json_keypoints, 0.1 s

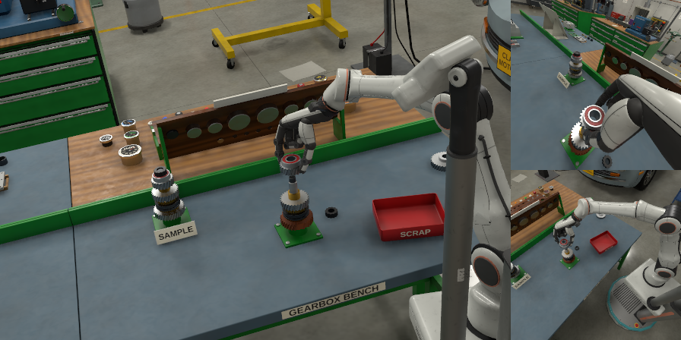R 591 413 249, -21 26 -94, 77 64 1, 38, tips 21 25 176, 21 107 178, 9 62 91, -14 59 81, -31 59 73. Base. Camera -1033 524 1249, 85 0 -53, -8 -99 -12
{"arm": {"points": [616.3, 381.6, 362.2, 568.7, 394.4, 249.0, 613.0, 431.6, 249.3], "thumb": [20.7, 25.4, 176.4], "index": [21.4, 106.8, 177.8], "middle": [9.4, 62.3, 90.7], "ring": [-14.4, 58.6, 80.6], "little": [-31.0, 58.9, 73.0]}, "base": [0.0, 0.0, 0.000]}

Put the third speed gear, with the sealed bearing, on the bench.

{"arm": {"points": [648.2, 371.6, 368.9, 606.3, 389.3, 255.8, 639.6, 416.7, 256.0], "thumb": [24.6, 65.4, 166.0], "index": [26.3, 67.2, 166.7], "middle": [9.5, 64.2, 89.1], "ring": [-14.3, 60.6, 79.0], "little": [-30.9, 59.8, 72.2]}, "base": [0.1, 0.1, 0.000]}
